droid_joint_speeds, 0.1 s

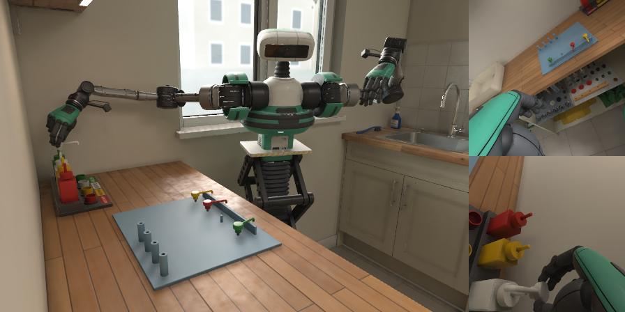R joints 100 130 -84 66 107 -57 -69, 89 -857 194, 1 -43 -90, 98 -15 8, 20, tips 15 29 124, 24 65 125, 6 63 125, -10 43 56, -22 42 51. L joints 107 91 -64 129 128 -84 -15, 298 236 338, 0 0 -100, -46 89 0, 96, tips 15 12 123, 21 -106 124, 4 -106 125, -13 -107 122, -28 -104 102. Torso joints 299. Base. Camera 1295 -510 438, -94 23 -26, 23 97 0

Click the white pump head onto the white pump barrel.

[0.10, 0.05, -0.13, 0.05, 0.01, 0.12, -0.06, 0.95, 0.000, 0.000, 0.000, 0.000, 0.000, 0.000, 0.000, 0.000, 0.000, 0.000, 0.000, 0.000, 0.000, 0.000, 0.000, 0.00, -0.01, 0.00, 0.00, 0.00, 0.00, 0.01, 0.00, 0.000, 0.000, 0.000, 0.000, 0.000, 0.000, 0.000, 0.000, 0.000, 0.000, 0.000, 0.000, 0.000, 0.000, 0.000, 0.000, 0.000, 0.000, 0.00]
